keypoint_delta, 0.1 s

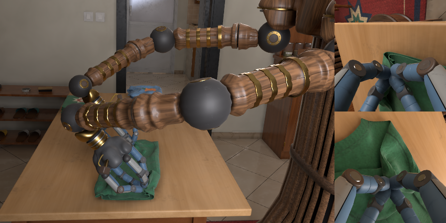R -109 538 1184, 66 75 2, 21 -16 -96, 3, tips 0 -12 173, 10 -2 173, -2 11 173, -9 -1 171. L -50 547 893, 67 74 3, -50 47 -73, 5, tips 0 14 175, 10 -1 173, 0 -10 173, -7 2 171. Base. Camera 584, 2 33 94, 100 -5 0

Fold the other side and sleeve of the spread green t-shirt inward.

R495501500501499495499500504t500510493i480502487m502480487r516501489 L496500500502498502497503496t500486490i480501487m500521486r516498489 B500500500
